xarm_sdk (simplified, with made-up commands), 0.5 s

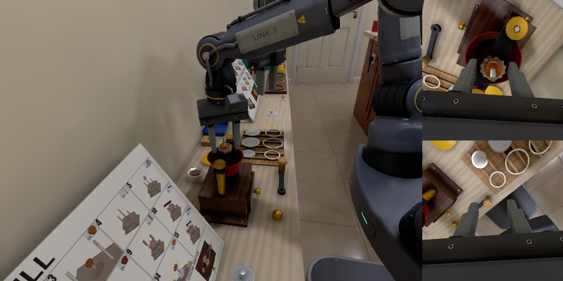R 427 -176 1053, 0 0 -100, -60 -80 0, 42. L 515 40 979, 0 1 -100, 92 39 0, 45. Base. Camera 394 531 1285, 26 -83 -50, -96 -25 -9
right.set_servo_cartesian([427.0, -175.8, 1052.7, -179.8, 0.1, -36.8])
right.set_gripper_position(324)
left.set_servo_cartesian([514.9, 39.7, 978.7, 180.0, -0.3, 113.1])
left.set_gripper_position(347)
base.move(0.0, 0.0, 0.0)

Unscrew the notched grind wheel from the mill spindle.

right.set_servo_cartesian([427.0, -175.8, 1052.5, -179.8, 0.1, -36.8])
left.set_servo_cartesian([515.3, 39.6, 978.2, 180.3, -0.3, 61.9])
base.move(0.2, 0.1, 0.0)
